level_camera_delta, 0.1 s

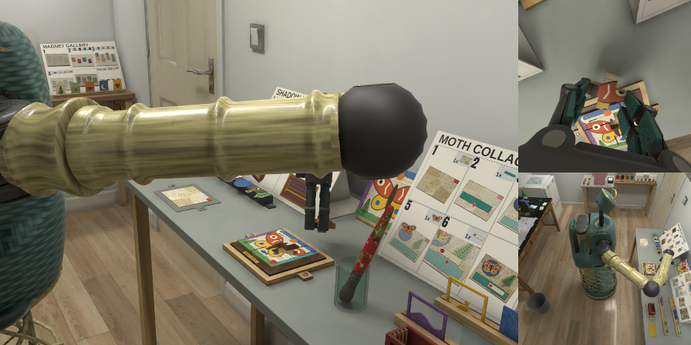R 132 476 1089, 1 100 1, -11 1 -99, 58. Camera 1355, 0 33 95, 100 -1 0

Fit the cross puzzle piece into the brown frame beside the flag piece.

R463503471499467501495
